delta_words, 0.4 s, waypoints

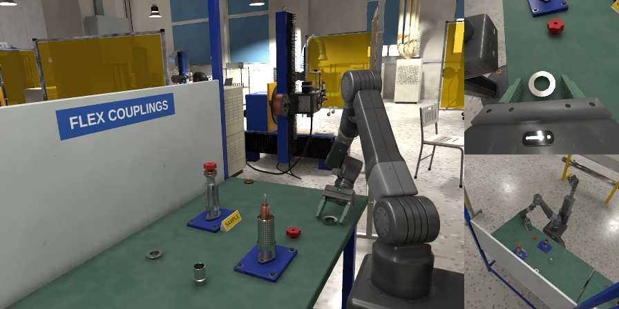R 325 562 1166, -50 64 -58, -76 0 66, 80. Base. Camera 580, -1 26 97, 100 5 0

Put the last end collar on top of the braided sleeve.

R near 1 ccw 1 close 36 B500500500
